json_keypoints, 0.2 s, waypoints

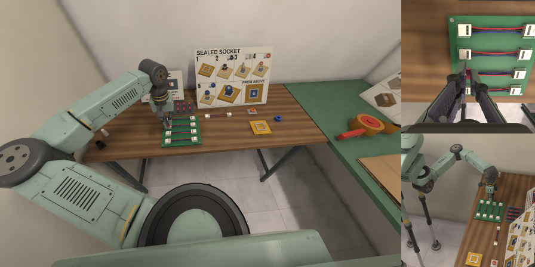R 666 107 853, 1 0 -100, 0 -100 0, 6. Base. Camera 230 -7 1323, 60 -6 -79, -9 -100 0
{"arm": {"points": [665.0, 106.5, 973.0, 666.4, 120.1, 853.1, 666.4, 93.8, 853.0]}, "base": [0.0, 0.0, 0.000]}

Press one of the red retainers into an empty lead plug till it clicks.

{"arm": {"points": [622.5, 108.2, 965.0, 622.3, 118.1, 845.0, 622.4, 98.1, 845.0]}}
